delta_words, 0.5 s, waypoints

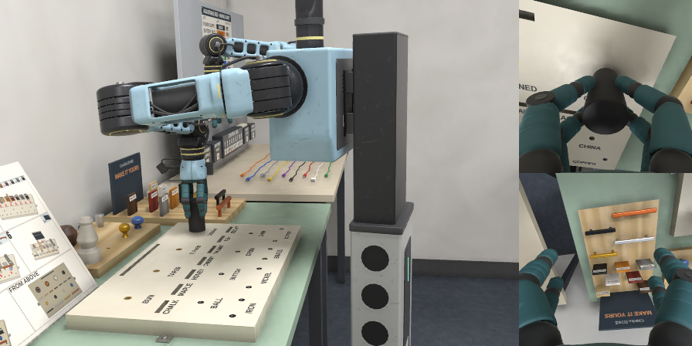R -133 158 1626, 0 100 0, -32 0 -95, 104, tips 19 -60 132, 19 60 132, -19 60 132, -19 -60 132. L -173 354 1331, 0 100 0, 1 0 100, 20, tips 19 18 130, 19 -18 130, -19 -19 131, -19 19 131. Base. Camera 1238, -1 19 98, 100 4 0

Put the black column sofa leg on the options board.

R left 3 down 27 near 47 ccw 50 close 39t500521500i500480500m500480500r500520500 L right 2 up 13 tipaway 0 open 22t499512501i500489500m500490500r500509500 B500500500
